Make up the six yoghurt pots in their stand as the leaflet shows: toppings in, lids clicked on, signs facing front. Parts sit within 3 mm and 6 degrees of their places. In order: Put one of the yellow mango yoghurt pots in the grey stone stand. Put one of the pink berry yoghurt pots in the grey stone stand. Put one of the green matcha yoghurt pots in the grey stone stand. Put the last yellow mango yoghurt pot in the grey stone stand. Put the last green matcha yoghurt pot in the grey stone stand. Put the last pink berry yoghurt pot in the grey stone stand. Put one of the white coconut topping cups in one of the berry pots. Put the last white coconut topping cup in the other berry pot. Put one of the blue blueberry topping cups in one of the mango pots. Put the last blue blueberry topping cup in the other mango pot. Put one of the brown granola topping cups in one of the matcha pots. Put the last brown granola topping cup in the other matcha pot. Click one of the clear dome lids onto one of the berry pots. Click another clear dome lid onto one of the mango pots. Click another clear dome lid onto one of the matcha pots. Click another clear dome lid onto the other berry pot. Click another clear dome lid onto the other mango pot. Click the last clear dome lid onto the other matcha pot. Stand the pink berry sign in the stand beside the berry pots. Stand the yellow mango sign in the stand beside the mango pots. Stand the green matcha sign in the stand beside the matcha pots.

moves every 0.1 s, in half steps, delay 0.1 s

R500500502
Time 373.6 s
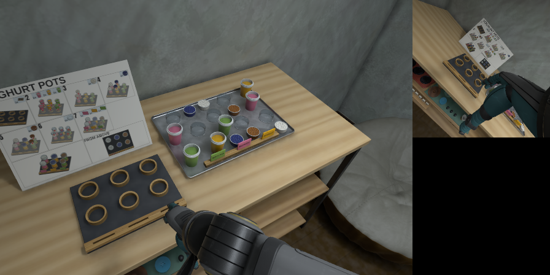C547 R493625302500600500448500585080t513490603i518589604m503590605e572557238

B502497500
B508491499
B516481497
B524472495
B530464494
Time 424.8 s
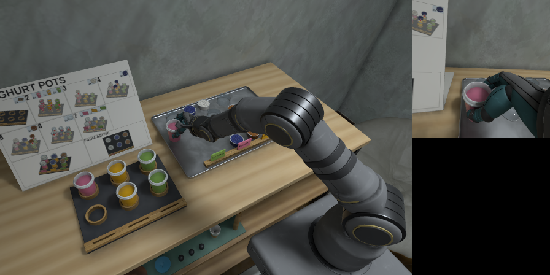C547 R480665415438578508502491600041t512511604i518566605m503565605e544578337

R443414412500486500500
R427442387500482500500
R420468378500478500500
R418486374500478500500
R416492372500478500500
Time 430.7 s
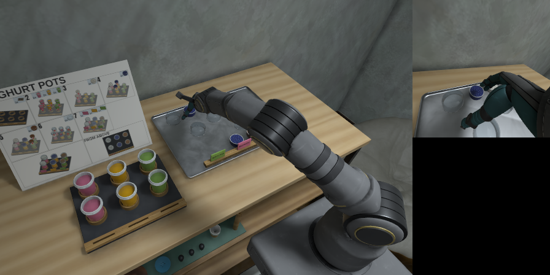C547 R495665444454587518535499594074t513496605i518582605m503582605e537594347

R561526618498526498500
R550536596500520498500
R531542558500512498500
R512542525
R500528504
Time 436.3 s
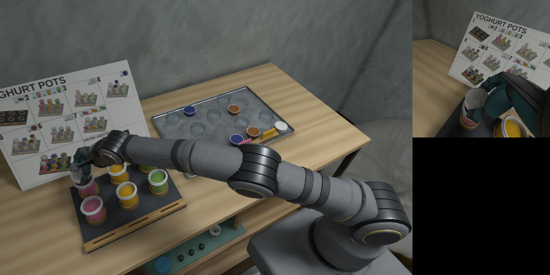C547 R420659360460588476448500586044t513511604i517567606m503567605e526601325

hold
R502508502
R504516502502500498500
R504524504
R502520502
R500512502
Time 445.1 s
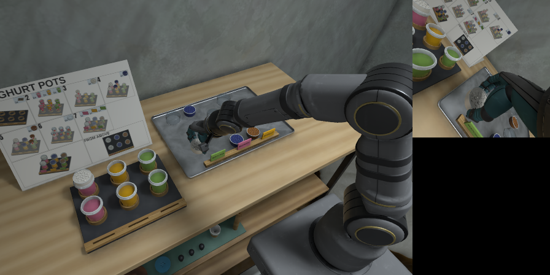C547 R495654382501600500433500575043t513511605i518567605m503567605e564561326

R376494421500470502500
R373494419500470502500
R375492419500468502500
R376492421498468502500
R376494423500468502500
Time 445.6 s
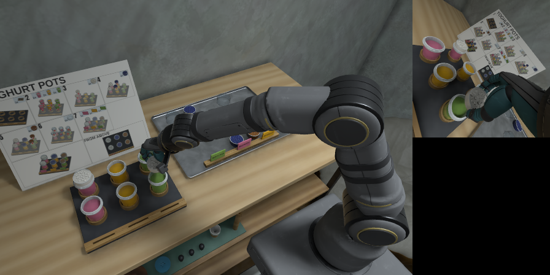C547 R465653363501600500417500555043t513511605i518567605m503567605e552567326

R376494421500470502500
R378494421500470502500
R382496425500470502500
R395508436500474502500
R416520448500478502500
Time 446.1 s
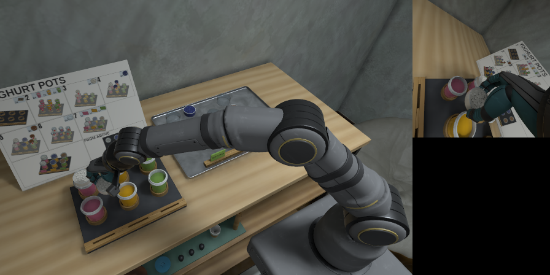C547 R439652346501600500407501536043t513511605i518567605m503567605e540578327

R450532472
R479536490500494502500
R496526500
hold
hold
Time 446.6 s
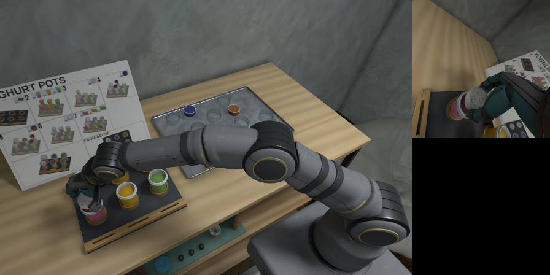C547 R430659341500600500404500529043t513511605i518567605m503567605e531590327

hold
hold
hold
R502498502
R504498502
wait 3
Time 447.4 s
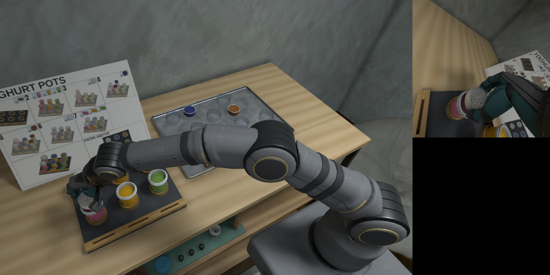C547 R430659341500600501404500529043t513511605i518567605m503567605e531590327

R502506500
R504516500498500500500
R504522500
R504520502
R502512502
hold
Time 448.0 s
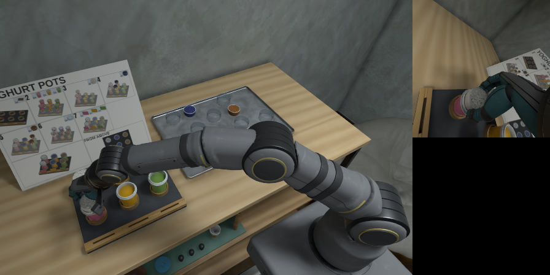C547 R431662341500600500404500529043t513511605i518567605m503567605e531591327

hold
hold
Rt501506500i499496500m500498500
Rt499500500i500499500m500499500
R502498500500502500500t500499500i500501500m500501500
R502496502t500499500i500502500m500502500
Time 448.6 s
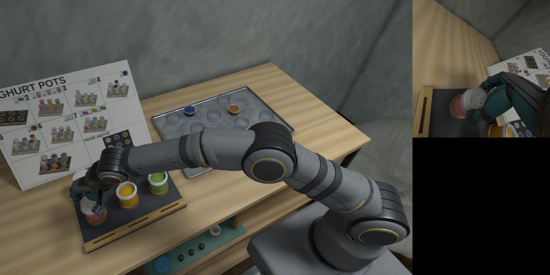C547 R431663341500600500404500529046t512509605i518568605m503567605e531591327

R507484510500504500500t500498500i500502500m500503500
R512470521498508500500t500497500i500503500m500503500
R528466548494520502500t500492500i500508500m500508500
R542470575492532505500t500490500i500510500m500510500
R554482600488542505500
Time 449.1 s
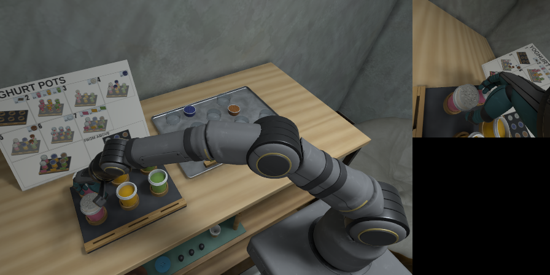C547 R434658346499600498407500537057t512504605i518574605m503574605e533588328

R561492614488546505500t500496500
R565502619488548507500
R565506619489550509500
R566506621489550511500
R565506619491550511500
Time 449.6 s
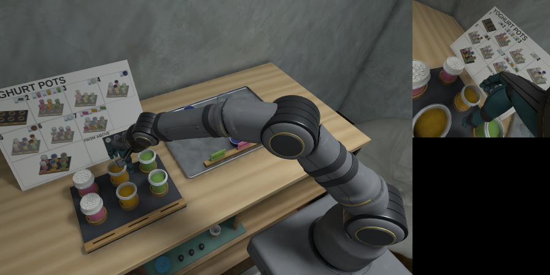C547 R448658372490599490428500569069t512498605i518580605m503580605e539581333

R567508619491550511500
R567508619493550511500
R567508619493550513500
R567506619495550512500
R567506617495552514500
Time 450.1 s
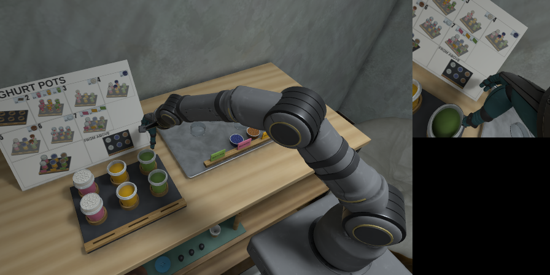C547 R464660403475596490465500594069t512498605i518580605m503580605e542581340

R565506617497550514500
R565508617499550514500
R565508617499550514500
R567508615501550514500
R567510613503550514500
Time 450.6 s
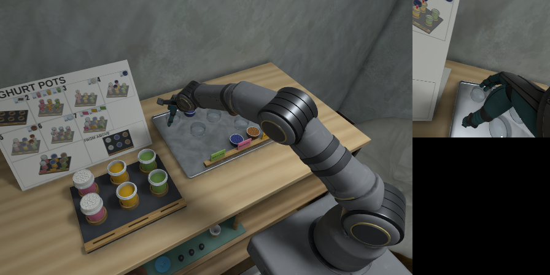C547 R479662431463593501505501600069t512498605i518580605m503580605e541587347

R565512611503550514500
R558520606503546514500
R549540588505538510500
R535558563505528508500
R521562535
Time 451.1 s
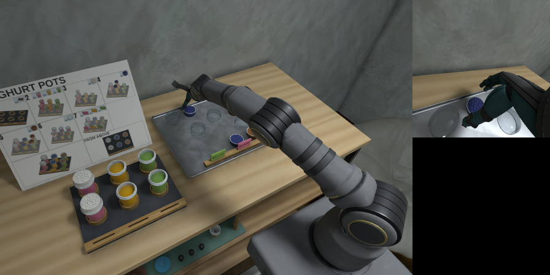C547 R491669454457589517538501592069t512498605i518580605m503580605e540603356

R509552513502506502500
R502530502
R500512500
hold
hold
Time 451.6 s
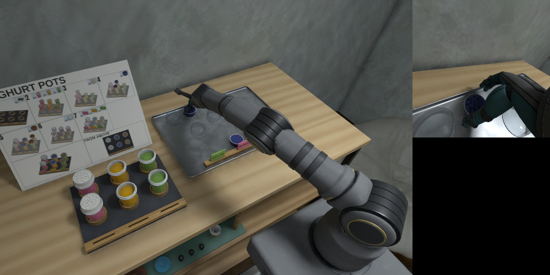C547 R492676456457588519541500591069t512498605i518580605m503580605e540608357

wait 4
R500500498
hold
hold
R502498500
hold
hold
R502508500
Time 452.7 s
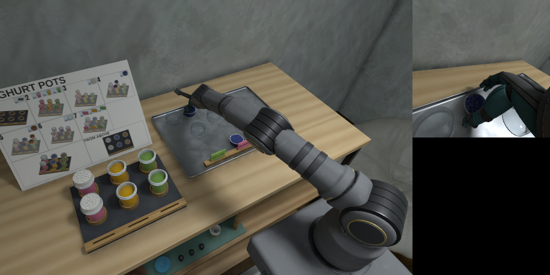C547 R492676455457588519541500591069t512498605i518580605m503580605e539608357

R504518500
R504524500
R502522502
R500514502
hold
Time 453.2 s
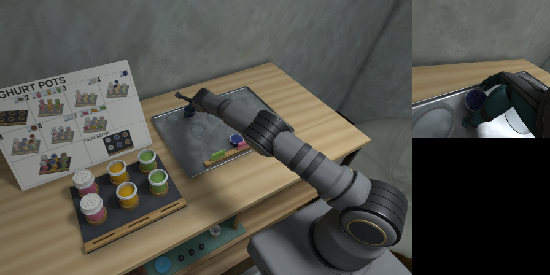C547 R492680455457588519541500591069t512498605i518580605m503580605e539611358

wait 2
Rt500501500i500497500m500497500
R502498500500502500500t500507500i500492500m500491500
Rt500511500i500488500m500488500
Rt500510500i500488500m500488500
R502500500500502500500t500510500i500488500m500488500
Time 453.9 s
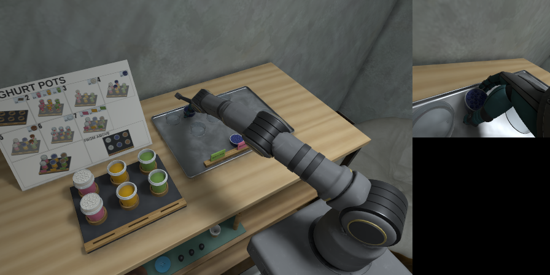C547 R492680455458588519541500591056t513504605i518573605m503572605e539611357

Rt500509500i500489500m500489500
Rt500501500i499500500m500501500
R500496500t500506499i499499499m500502499
R500482500t501512499i499497499m500501499
R498460496t501511499i500495499m500498499
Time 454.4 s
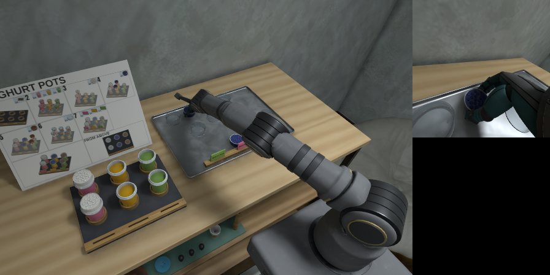C547 R492680455458588520542500591045t513508605i517566605m503566605e539611357

R490434481500496500500t501511499i500491499m500494499
R479416462500488500500
R459416431500478500500t500511499
R441430406498470500500
R427452387498466500500
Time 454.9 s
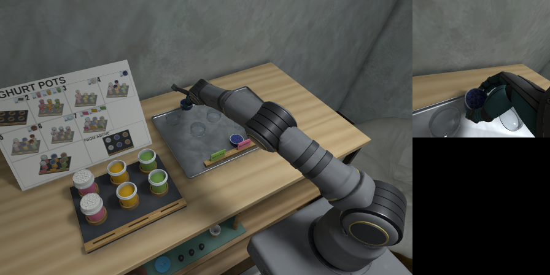C547 R487664446456588516534500594043t513509605i518566605m503565605e538594348

R425468379500462500500
R422478376500462500500
R422480374498462500500
R420480376498460500500
R422480376498460500500
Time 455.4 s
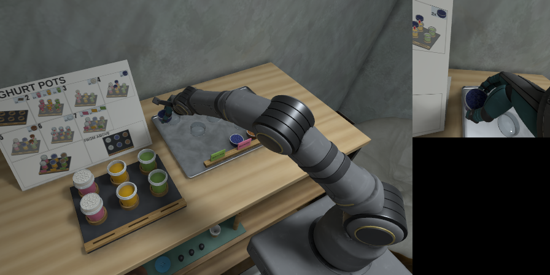C547 R468657417453588502504500600043t513509605i518566605m503565605e539583336

R422480376500460500500
R422480376500462500500
R422482378500462500500
R425486383498462500500
R434498395498466500500
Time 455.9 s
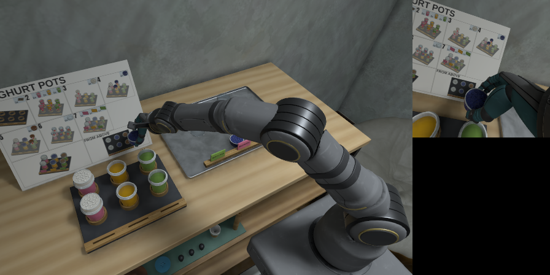C547 R450653387455588488473499596043t513509605i518566605m503565605e539579329

R445510416498472500500
R468526448
R486532479500492502500
R500526496500498502500
hold
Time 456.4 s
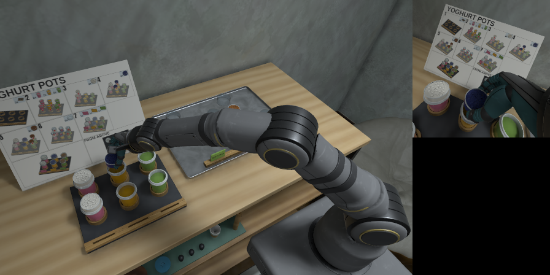C547 R440657373458588480458500591043t513509605i518566605m503565605e537582328

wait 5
R500498502
hold
hold
R502498502
Rt499512499
hold
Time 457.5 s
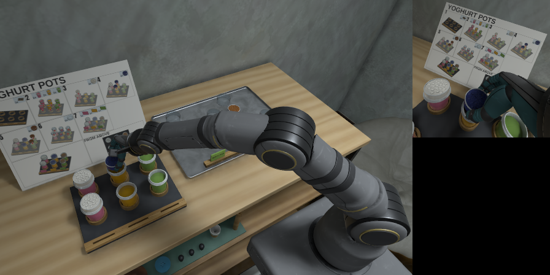C547 R440658373457588480458500591043t512509605i518566605m503565605e536583328

R502504502
R502514504500500498500
R502522504500500496500
R502524502
R502516502
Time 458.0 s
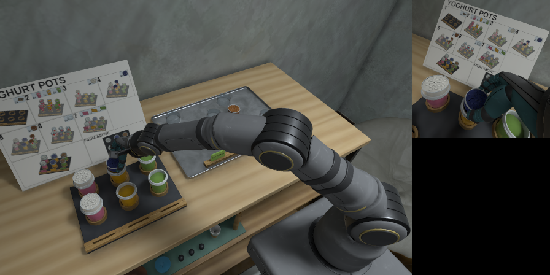C547 R440662373459589480458501591043t511509605i518565605m503565605e535584328

R502508502
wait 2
Rt500506500i500496500m500498500
Rt499500500i499500500m500500501
R502500502498502500500t500499500i500501500m500501500
R502498502t500499500i500502500m500502500
R508486503500504500500t500498500i500502500m500502500
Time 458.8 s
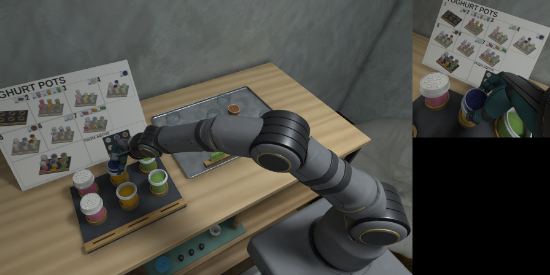C547 R441663373459589480458501591047t511507605i518567605m503567605e535585328

R521472510502506498500t500497500i500503500m500503500
R552466522504514494500t501492500i500509500m500510500
R583474536503522490500t501491500i500512500m500512500
R610488548505532486500t501494500e528460468
R625502557505536482500e524468468
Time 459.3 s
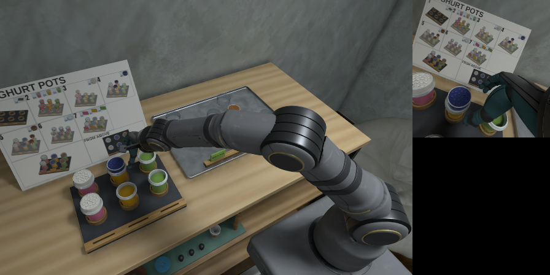C547 R454658379461591487471501596067t512498605i518579606m503578606e539577323

R633510562504540480500
R637514564502540480500
R637514564502540480500
R639516563500540478500
R637516564500540478500
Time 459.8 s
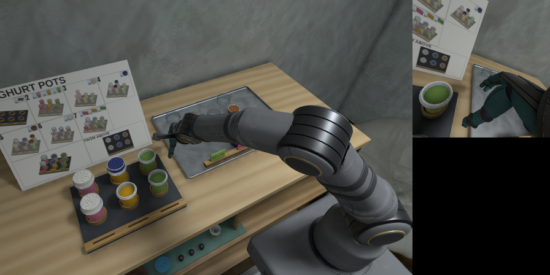C547 R486661394474597500502501600069t512498605i518580605m503580605e543573318

R637518564498540478500
R637518564498540478500
R637518566496540480500
R633516564494538480500
R629520562493538483500
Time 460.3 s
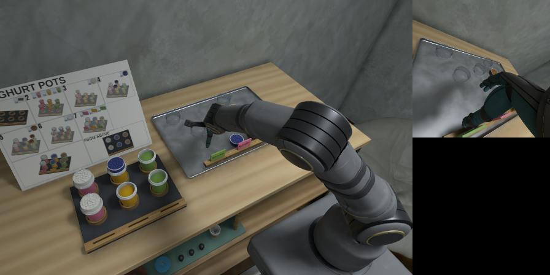C547 R518666408491600503533500594069t512498605i518580605m503580605e543574323

R614528553493534485500
R594536543495526486500
R556540526497516492500
R525540512
R504528504
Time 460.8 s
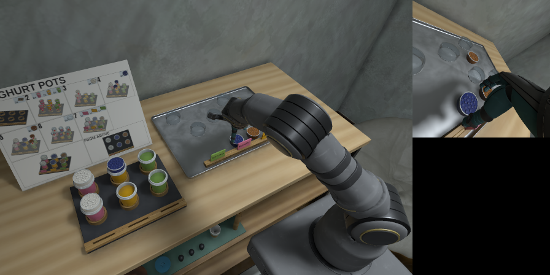C547 R537673417499600500550500586069t512498605i518580605m503580605e541578331

hold
hold
hold
R500508500
R498520500
R496526502
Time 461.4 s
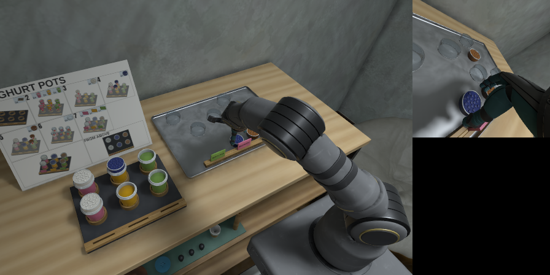C547 R536676417500600500551500586069t512498605i518580605m503580605e538582332

R498524502
R500514502
hold
hold
R500500500
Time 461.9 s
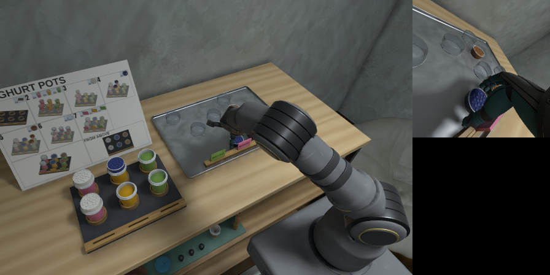C547 R536680417499600500551500586069t512498605i518580605m503580605e537584333

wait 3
R502500502500500498500t500504500i500495500m501495500
Rt500510500i500489500m501489500
Rt500511500i500489500m500488500
R500498500500502500500t500510500i500489500m500488500
Rt500510500i500489500m500488500
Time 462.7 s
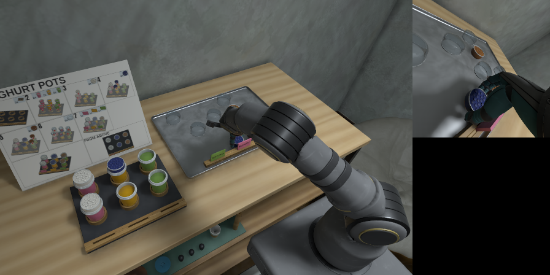C547 R536680417500600500551500586047t513508605i518568606m503568606e537584333

Rt500505500i500489500m500498500
R502500502t500503499i500500499
R502498502500502500500t500508499i500499499m500500499
R500482500t501512499i500497499m500498499
R494464496500498500500
